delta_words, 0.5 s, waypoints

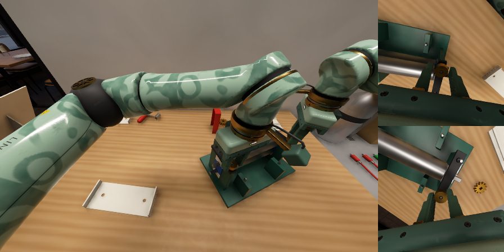R 324 292 267, 0 100 1, 47 -1 88, 24. L 113 292 177, 0 100 -1, -93 -1 -37, 33. Base. Head 1 42. Camera 447, 0 67 74, 100 0 0

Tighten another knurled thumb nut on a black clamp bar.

R left 1 near 1 cw 59 close 8 L right 0 ccw 16 close 17 B500500499
